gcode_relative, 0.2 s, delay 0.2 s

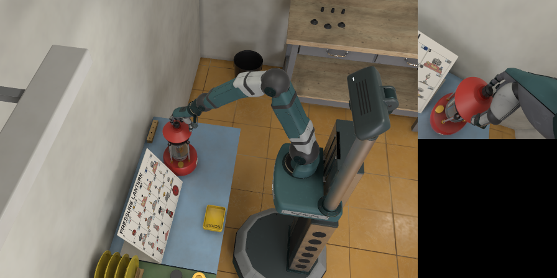R 583 -144 324, 0 0 -100, 96 -29 0, 50, tips 15 4 124, 16 94 125, 6 44 74. Base. Camera 281 920 1763, 10 -57 -81, -99 -16 0

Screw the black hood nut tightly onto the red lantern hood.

G91 G1 X-8.5 Y-1.1 Z-0.3 A0.0 B0.0 C-0.4 S47.0
M100 (index) -0.4 -2.3 0.4
